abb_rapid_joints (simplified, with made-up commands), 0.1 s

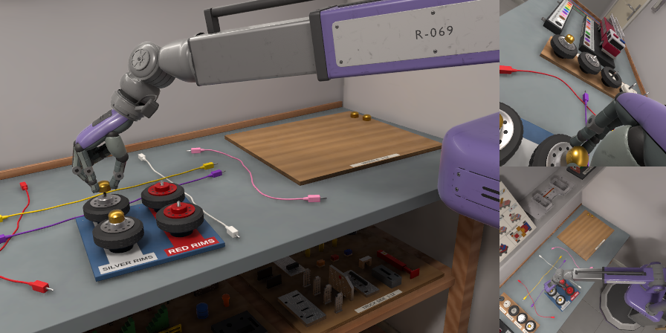R joints -31 81 184 27 -53 -49, 642 447 92, 0 0 -100, 37 93 0, 17, tips 15 30 122, 24 61 122, 6 64 122, -8 29 64, -17 31 57. Torso joints 714. Base. Camera -196 693 447, 77 -52 -37, -57 -82 -3
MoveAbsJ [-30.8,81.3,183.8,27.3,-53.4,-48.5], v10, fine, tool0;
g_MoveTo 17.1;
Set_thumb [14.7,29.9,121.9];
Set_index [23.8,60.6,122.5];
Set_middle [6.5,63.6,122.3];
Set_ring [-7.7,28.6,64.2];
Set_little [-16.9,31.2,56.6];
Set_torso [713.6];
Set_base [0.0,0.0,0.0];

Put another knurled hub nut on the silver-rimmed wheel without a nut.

MoveAbsJ [-30.8,80.6,184.9,27.5,-52.8,-48.9], v50, fine, tool0;
g_MoveTo 2.7;
Set_thumb [14.6,36.0,120.9];
Set_index [22.8,59.5,122.5];
Set_middle [6.3,58.8,120.6];
Set_ring [-8.7,29.6,64.2];
Set_little [-15.9,31.2,59.6];
